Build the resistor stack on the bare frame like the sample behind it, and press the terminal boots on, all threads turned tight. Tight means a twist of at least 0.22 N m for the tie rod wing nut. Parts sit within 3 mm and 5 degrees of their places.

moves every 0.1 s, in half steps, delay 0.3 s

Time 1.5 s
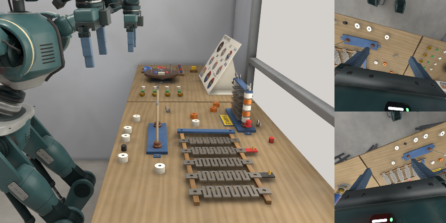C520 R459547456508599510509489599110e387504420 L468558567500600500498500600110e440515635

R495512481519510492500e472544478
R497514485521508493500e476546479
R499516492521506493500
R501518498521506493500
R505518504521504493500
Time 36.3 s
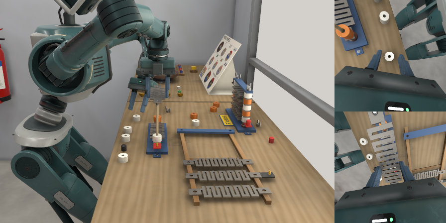C520 R496589512500600504600500503050e477519439 L471618561476586456412500548046e471549656

R500512500
hold
hold
hold
hold
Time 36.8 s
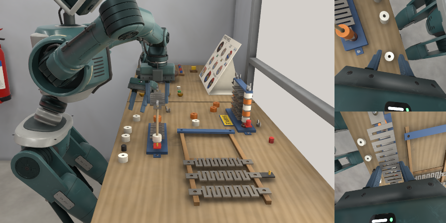C520 R496593512500600504600499503050e478520439 L471618561476586456412500548046e471549656

R500516500
R500536500
R500556500
R500566500
R500570500
R499568502e523524516
R500556500e519518515
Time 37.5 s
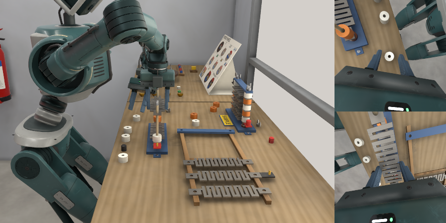C520 R496600512500600504600500503050e480522440 L471618561476586456412500548046e471549656

R500542500500500500516
R500522500
hold
hold
hold
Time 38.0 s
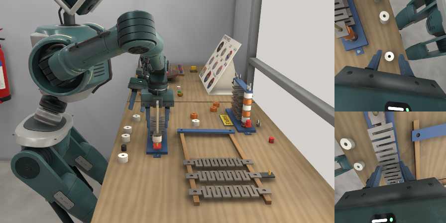C520 R496617512500600504600499503055e486528443 L471618561476586456412500548046e471549656

hold
R500496500
R503482505
R510466513502500501500
R524456531504498501500
R539452551507496501500
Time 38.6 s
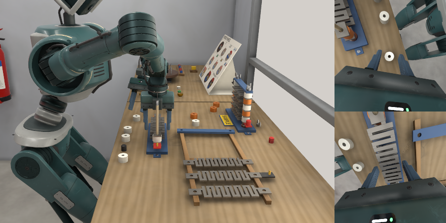C520 R496617512500600504600499503066e486529443 L471618561476586456412500548046e471549656

R551450568510494500500
R558452581514492501480
R562470589519490502500e529510553
R563490595522490502500
R561514597524488501500
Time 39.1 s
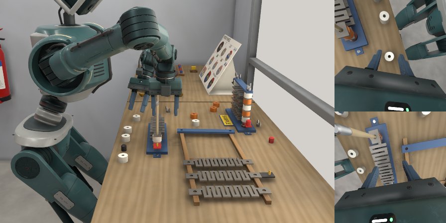C520 R504606522500600509600500505066e488526448 L471618561476586456412500548046e471549656

R557532596526486503500
R553544595528486504500
R550548595528486504500
R545548591525488504500
R538546584522488505500
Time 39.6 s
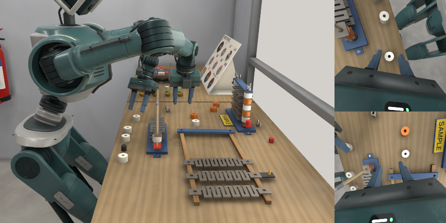C520 R520605547495596528599500516046e497535463 L471618561476586456412500548046e471549656

R529538566518492504500
R520530546512494501500
R510516523
R502506507503500500500
hold
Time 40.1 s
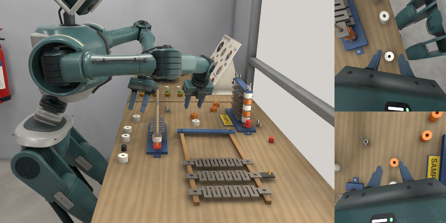C520 R531616569487588546596501527046e503554479 L471618561476586456412500548046e471549656

hold
hold
R500518500 L500518500
R501536498 L498536499
R500544500 L498542499
